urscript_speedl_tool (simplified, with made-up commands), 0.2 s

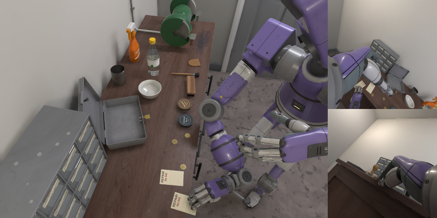R 109 853 260, -81 44 -38, -40 -90 -19, 0, tips 15 40 124, 21 54 126, 4 54 125, -13 51 122. L 217 428 304, -53 44 73, 80 -2 60, 96, tips 15 12 123, 21 -106 124, 4 -106 125, -13 -107 122. Camera 858, 0 77 64, 100 0 0

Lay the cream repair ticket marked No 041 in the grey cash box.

right: speedl(in_tool([0.000, 0.000, 0.000, -0.01, -0.02, 0.01]), a=5)
right: rq_move(255)
right: set_thumb([0.000, 0.000, 0.000])
right: set_index([0.000, 0.000, 0.000])
right: set_middle([0.000, 0.000, 0.000])
right: set_ring([0.000, 0.000, 0.000])
left: speedl(in_tool([0.000, 0.000, 0.000, 0.00, 0.00, 0.00]), a=5)
left: rq_move(0)
left: set_thumb([0.000, 0.000, 0.000])
left: set_index([0.000, 0.000, 0.000])
left: set_middle([0.000, 0.000, 0.000])
left: set_ring([0.000, 0.000, 0.000])
